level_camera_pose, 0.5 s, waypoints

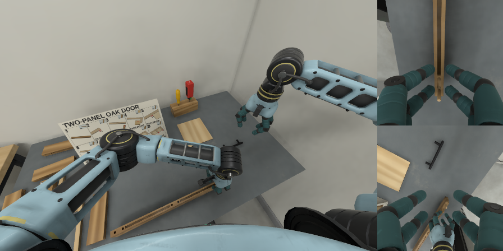R 228 366 296, 0 100 0, 78 0 -62, 38, tips 19 -28 131, 19 27 131, -19 27 131, -19 -28 131. L 115 567 148, -1 100 1, -39 -1 92, 14, tips 19 15 131, 19 -15 131, -19 -16 131, -19 16 131. Base. Camera 667, 0 78 63, 100 0 0
R557592324500600500578500438038t500500500i500500500m500500500r500500500 L529642287499600501461499592014t500500500i500500500m500500500r500500500 B500500500

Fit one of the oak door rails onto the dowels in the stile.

R557592324500600500578500438039i500501500m500501500 L529642287499600501461499592015m500501500
